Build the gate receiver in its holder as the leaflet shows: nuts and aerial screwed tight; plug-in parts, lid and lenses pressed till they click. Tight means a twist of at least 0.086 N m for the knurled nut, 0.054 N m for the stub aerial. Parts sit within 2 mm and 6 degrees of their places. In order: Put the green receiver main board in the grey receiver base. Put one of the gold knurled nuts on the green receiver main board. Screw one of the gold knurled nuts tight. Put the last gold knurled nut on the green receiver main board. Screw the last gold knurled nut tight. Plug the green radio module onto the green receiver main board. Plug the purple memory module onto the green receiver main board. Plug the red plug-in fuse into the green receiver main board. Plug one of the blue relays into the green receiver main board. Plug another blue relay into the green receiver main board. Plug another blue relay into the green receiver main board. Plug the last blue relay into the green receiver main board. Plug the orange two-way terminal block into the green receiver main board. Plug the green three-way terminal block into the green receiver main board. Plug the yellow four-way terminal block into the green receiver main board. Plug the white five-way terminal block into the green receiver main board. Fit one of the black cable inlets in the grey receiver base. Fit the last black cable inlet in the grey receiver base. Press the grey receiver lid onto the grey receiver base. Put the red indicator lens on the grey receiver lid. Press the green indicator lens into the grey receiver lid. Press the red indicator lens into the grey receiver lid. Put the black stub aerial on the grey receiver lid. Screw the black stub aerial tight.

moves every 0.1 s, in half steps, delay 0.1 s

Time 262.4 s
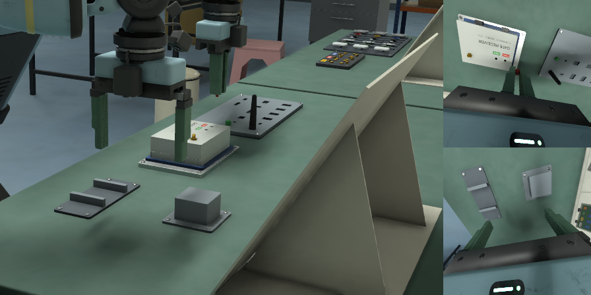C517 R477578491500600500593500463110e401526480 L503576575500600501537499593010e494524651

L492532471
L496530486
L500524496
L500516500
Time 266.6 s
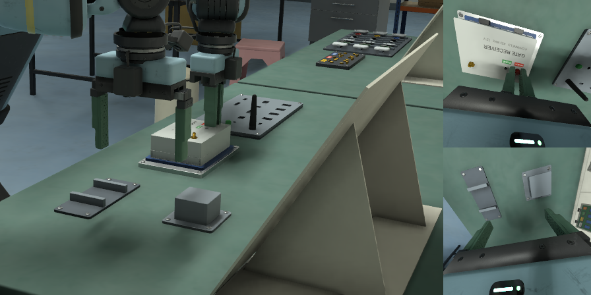C517 R477578491500600500593500463110e401526480 L502588571501600500537500593010e494530647

L498506500500500500510e500498500
L500504500500500500508e500496498
Le500498498
hold
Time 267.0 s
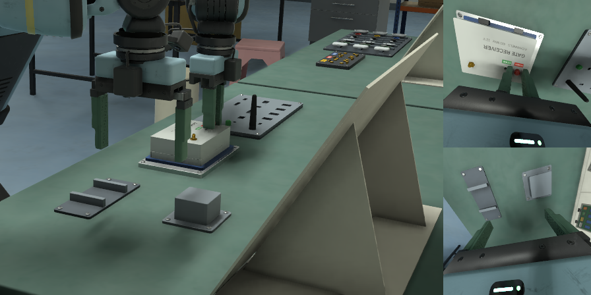C517 R477578491500600500593500463110e401526480 L502588571501600501537499593018e494529647

hold
hold
hold
L500490500
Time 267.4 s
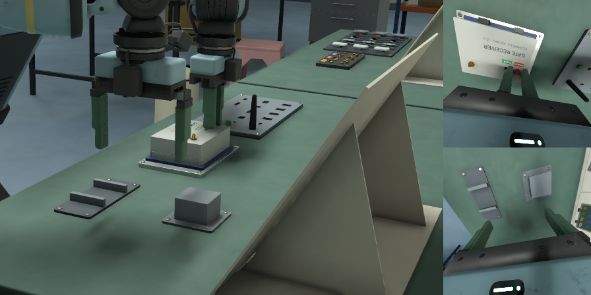C517 R477578491500600500593500463110e401526480 L502589571501600500537499593018e494529647

L500480500
L498470502
L499466504500500500504
L499472508500492500500
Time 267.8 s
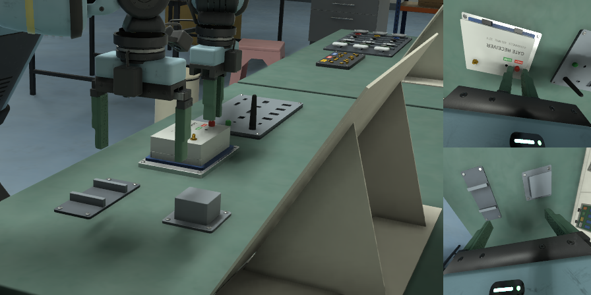C517 R477578491500600500593500463110e401526480 L502583571501600500537500593021e493526647

L498482514500482502500
L497486523500470502500
L498490531500462500500
L501492538500452500500
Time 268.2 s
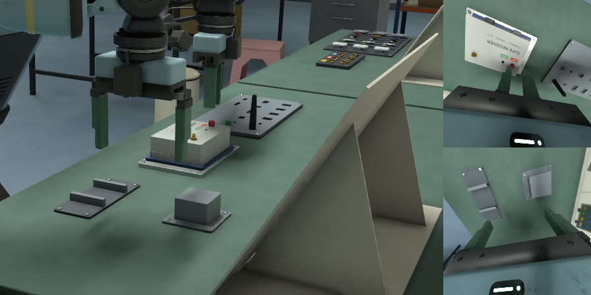C517 R477578491500600500593500463110e401526480 L501579576500600500517500598022e494524652

L504496546500444500500e504486546
L506500552500438500500
L511502553500434502500
L515508555500432502500
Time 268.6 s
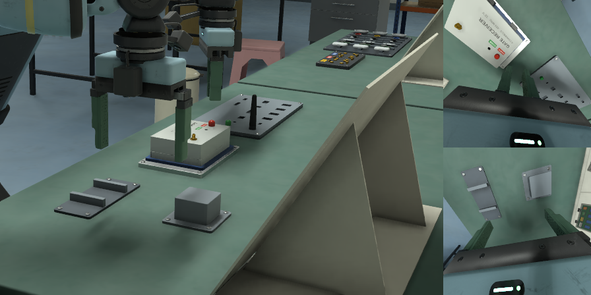C517 R477578491500600500593500463110e401526480 L502579587500600500471500596022e495523663

L515512555500432500500
L517514554500432500500
L517516554500434502500e496500551
L516520548500440502500
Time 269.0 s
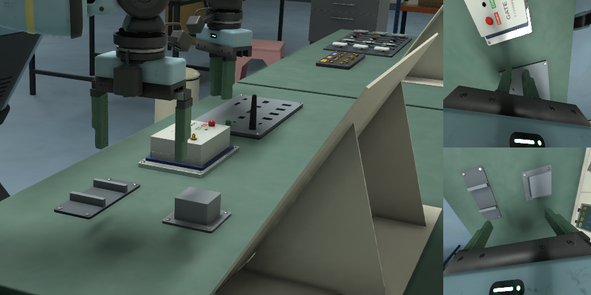C517 R477578491500600500593500463110e401526480 L506582599500600500428500569022e495523674

L515520542500448500500
L512522535502456500500
L510522529502466500500
L507526521500480500500
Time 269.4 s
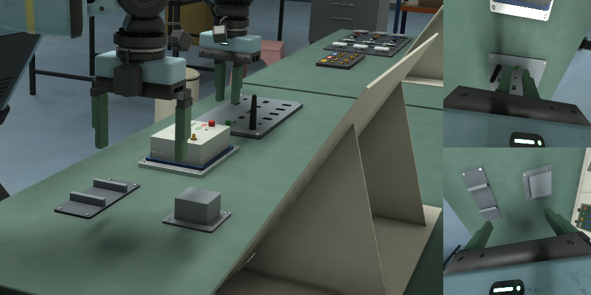C517 R477578491500600500593500463110e401526480 L508587607500600501409500541022e494525681

L504530516500492500500
L503528510500498500500
L502522504
L500516500
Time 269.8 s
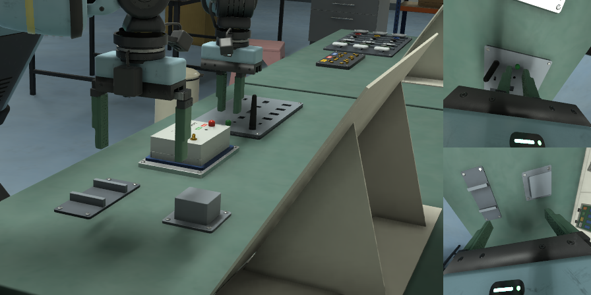C517 R477578491500600500593500463110e401526480 L509593609500600500407500537022e494528683

L500512498
hold
L500502500
hold
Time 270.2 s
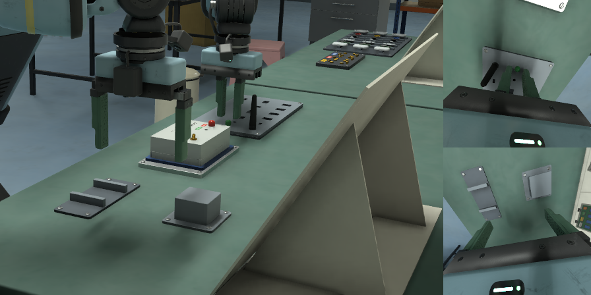C517 R477578491500600500593500463110e401526480 L509594609500600500407500537022e494529683

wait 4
L500504502
L500508502
L500510502
L500510502
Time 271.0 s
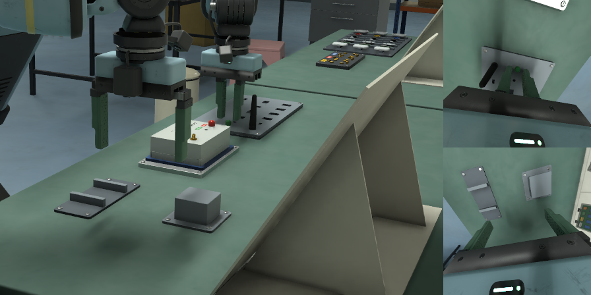C517 R477578491500600500593500463110e401526480 L509596610500600500407500537022e494530683

L500512502
L500514500
L500510500
L500506500
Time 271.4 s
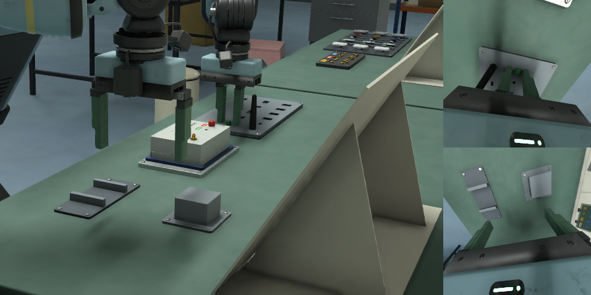C517 R477578491500600500593500463110e401526480 L509598610500600500407500537022e494531683

L500504500
Le500494498
hold
hold
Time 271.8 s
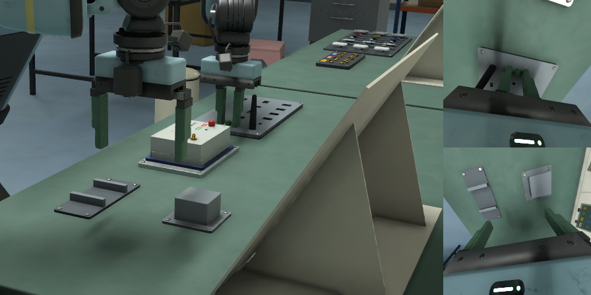C517 R477578491500600500593500463110e401526480 L509599610500600500407500537022e494530683

hold
L500500500500500500478
hold
hold
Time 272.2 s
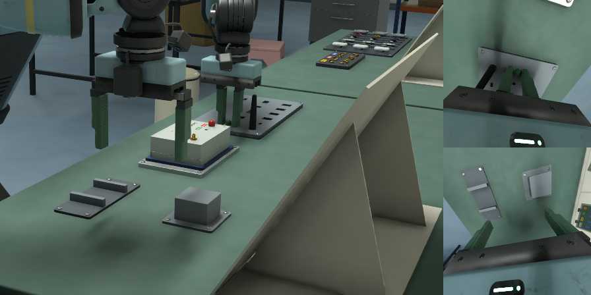C517 R477578491500600500593500463110e401526480 L509599610500600500407500537011e494530683

hold
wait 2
L500490500
L500478500
L498464496
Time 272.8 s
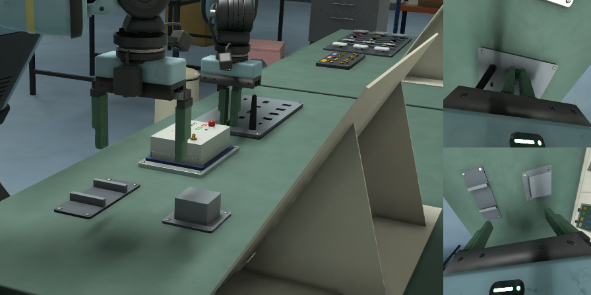C517 R477578491500600500593500463110e401526480 L509597610500600500407500537010e494529683

L497456488
L494450468
L489448447
L482446424
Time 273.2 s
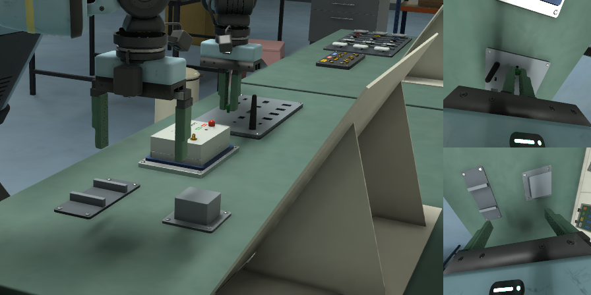C517 R477578491500600500593500463110e401526480 L508587605500600500407500537010e495525678

L478446406e501468411
L475454394e495470398
L474466388e489480397
L475488396498500500500
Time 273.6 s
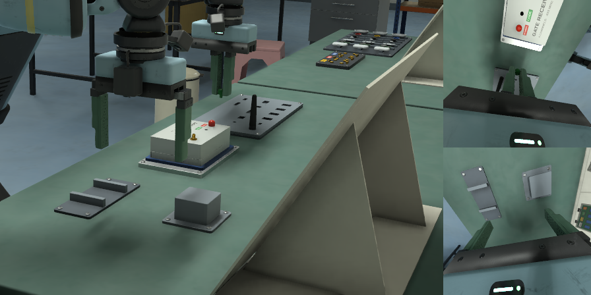C517 R477578491500600500593500463110e401526480 L503577584500600501407500537010e494519656

L479508412
L486528439
L493536463
L498532484
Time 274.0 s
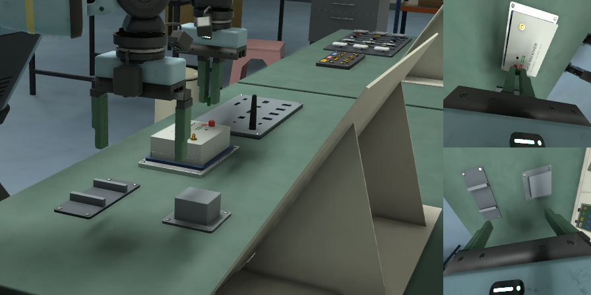C517 R477578491500600500593500463110e401526480 L500579567500600500407500537010e491522642

L500524496
L500516500
L500510502
L500506502
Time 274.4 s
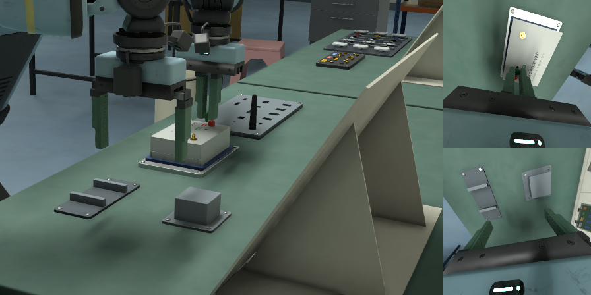C517 R477578491500600500593500463110e401526480 L500584566500600500407500537010e491524642

L500504500
hold
hold
hold
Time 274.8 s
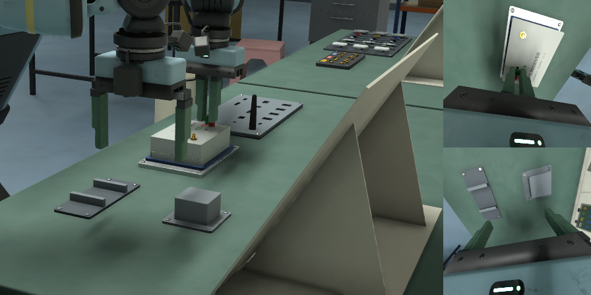C517 R477578491500600500593500463110e401526480 L500585566500600500407500537010e492525642

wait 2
L500504502
L498508502
L500508502
L500508500500502500500
L500508500
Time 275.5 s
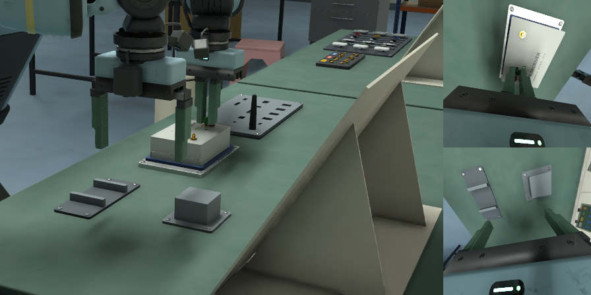C517 R477578491500600500593500463110e401526480 L500586566500600500407500538010e492525642

L500506500
L500506500
L500506500
L500506500
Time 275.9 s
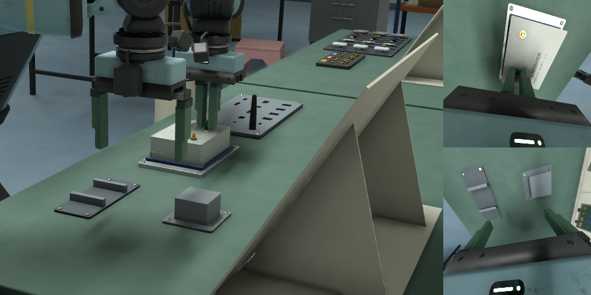C517 R477578491500600500593500463110e401526480 L499588566500600500408500538010e492526642

L500506500
L500506500
L500506500
hold
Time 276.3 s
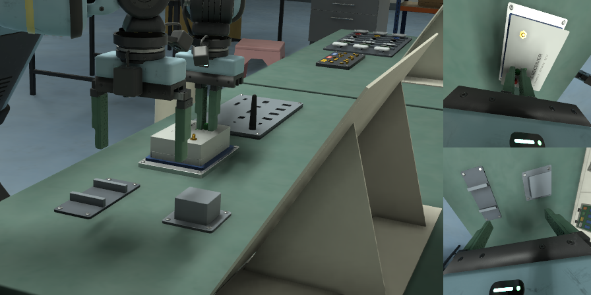C517 R477578491500600500593500463110e401526480 L500589566500600500408500538010e492527642

hold
L500512500
L500518500
L500522500
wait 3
L500512500
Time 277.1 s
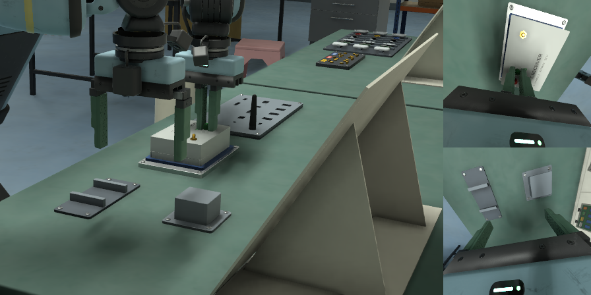C517 R477578491500600500593500463110e401526480 L500589566500600500408501538010e492527642

L500502500
L500498500
L500496500
hold
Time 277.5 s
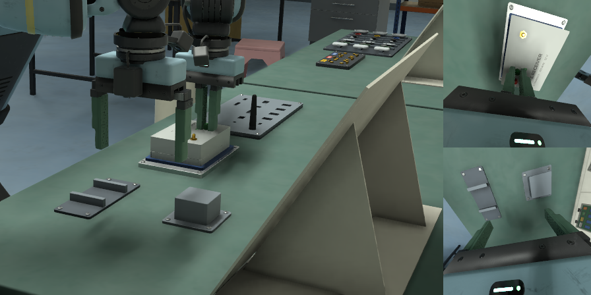C517 R477578491500600500593500463110e401526480 L500588566500600500408500538010e492527642

hold
L500498500
hold
hold
hold
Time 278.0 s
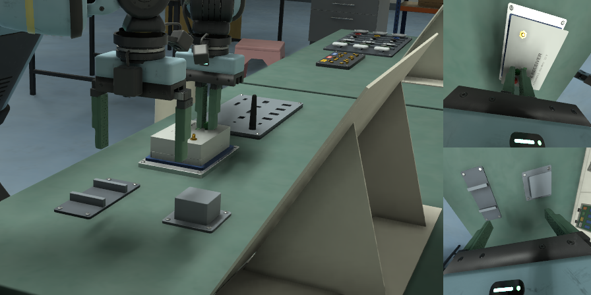C517 R477578491500600500593500463110e401526480 L499588566500600500408500538010e492526642

L500496500
L500492500
L500490500
L500492500
hold
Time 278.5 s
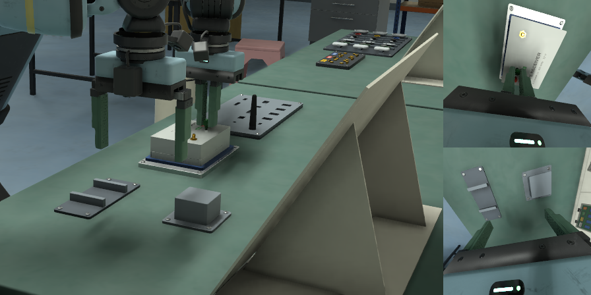C517 R477578491500600500593500463110e401526480 L499586566500600500408500538010e492526642

hold
L500500500
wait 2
L500502500
hold
L500504500502498500500
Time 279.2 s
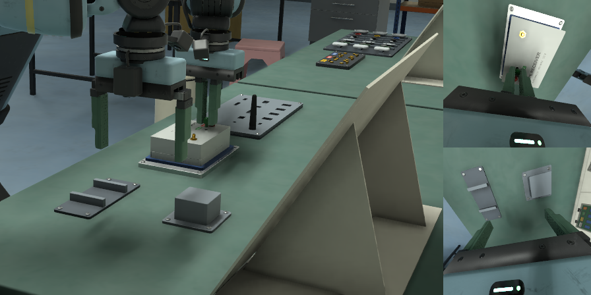C517 R477578491500600500593500463110e401526480 L499586566500600500408500538010e492526642

L500504500
L500506500500500500500
L500506500
L500506500
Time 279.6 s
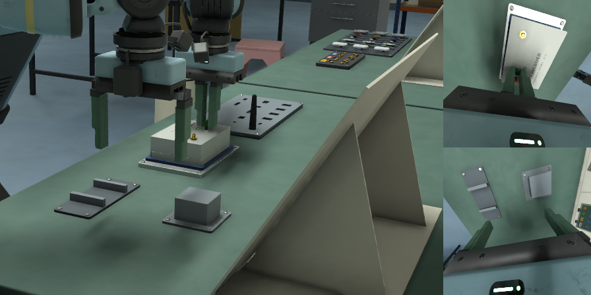C517 R477578491500600500593500463110e401526480 L499587566500600500407500538010e492526642

L500506500
L500506500
L500506500
L500506500
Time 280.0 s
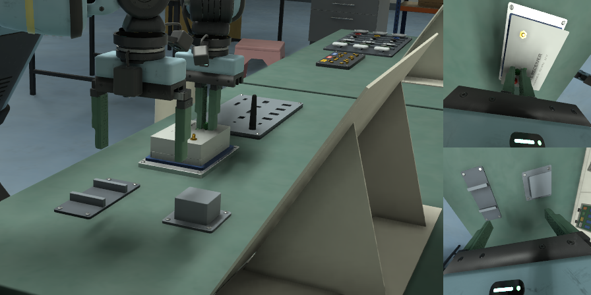C517 R477578491500600500593500463110e401526480 L499589566500600500407500538010e492527642

L500506500
hold
L500506500
hold
hold
L500506500500500500510
L500506500500500500505
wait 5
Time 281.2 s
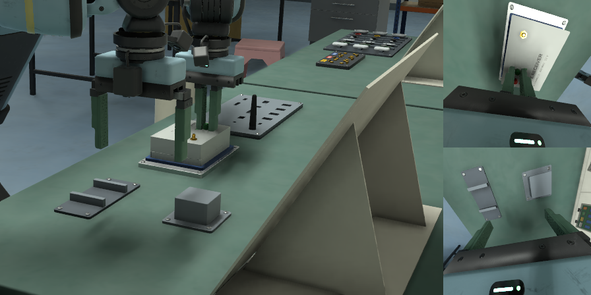C517 R477578491500600500593500463110e401526480 L500589566500600500407500538015e492527642

hold
L498504500
L498498500
L498494500
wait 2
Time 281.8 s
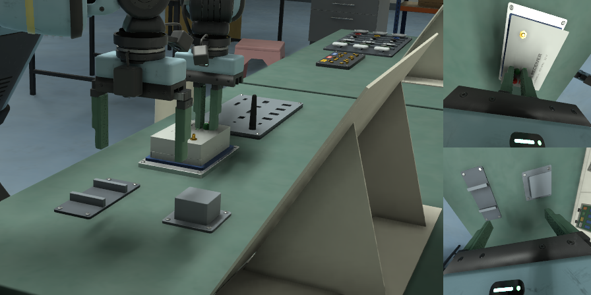C517 R477578491500600500593500463110e401526480 L499588566500600500407500538015e492526642

L500500500500500500485
hold
hold
hold
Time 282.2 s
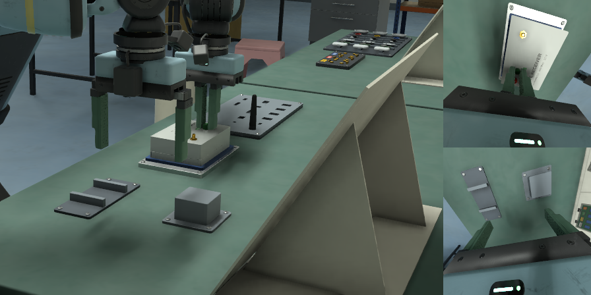C517 R477578491500600500593500463110e401526480 L499588566500600500407500538010e492526642

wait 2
L500512500
L500522500
L500524500
L500524500
hold
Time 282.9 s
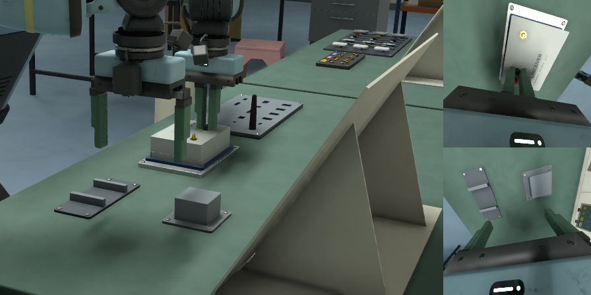C517 R477578491500600500593500463110e401526480 L499588566501600500407501538010e492527642

L500522500
L500512500e500500496
L500500500e498490498
L500496500
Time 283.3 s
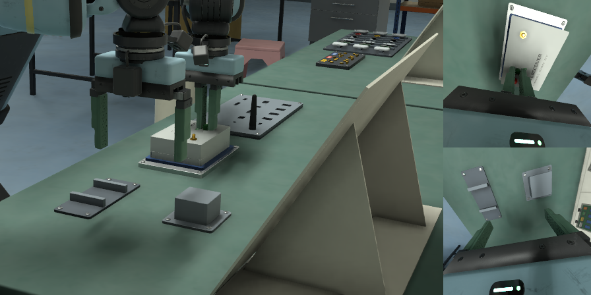C517 R477578491500600500593500463110e401526480 L499588566500600500407500538010e492526641

L500492500
hold
hold
hold
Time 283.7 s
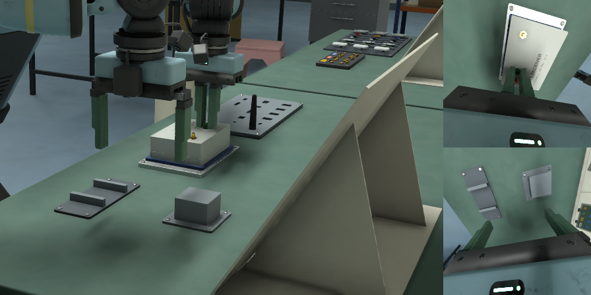C517 R477578491500600500593500463110e401525480 L499587566500600500407500538010e492525641

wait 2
L500502500
L500504500500500500510
L500504502500500502508
hold
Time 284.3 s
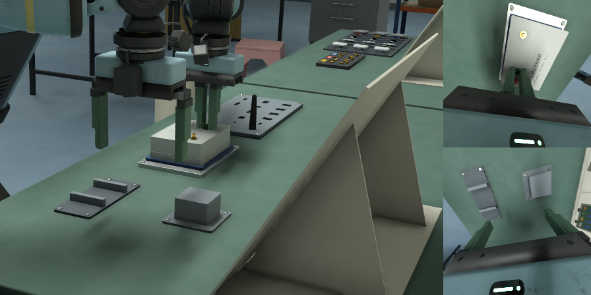C517 R477578491500600500593500463110e401525480 L500588566500600500407500538018e492526641

L500502500500500500500
hold
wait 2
L503500506
L503500512
